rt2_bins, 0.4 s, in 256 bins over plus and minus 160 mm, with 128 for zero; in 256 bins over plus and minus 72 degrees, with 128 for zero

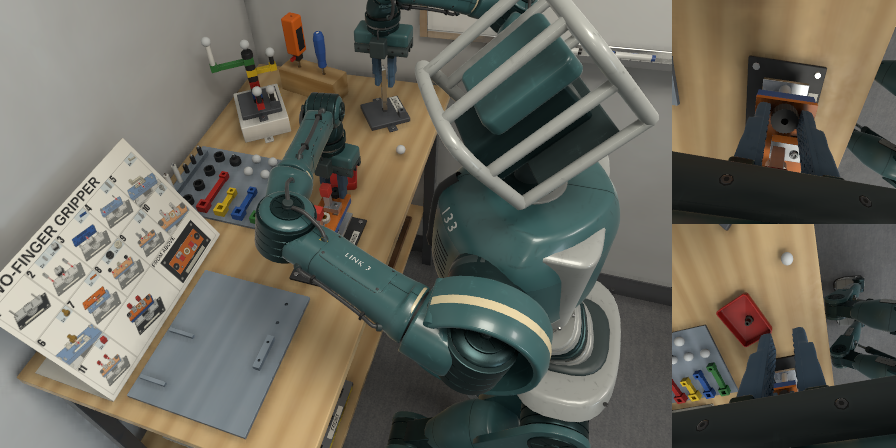R 353 -363 257, 1 0 -100, -100 0 -1, 18. L 403 -148 120, 1 0 -100, -100 8 -1, 27. Base. Camera 37 580 931, 30 -59 -75, -93 -35 -10

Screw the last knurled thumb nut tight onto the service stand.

0 128 128 128 128 128 128 214 128 129 128 128 128 128 219 128 128 128
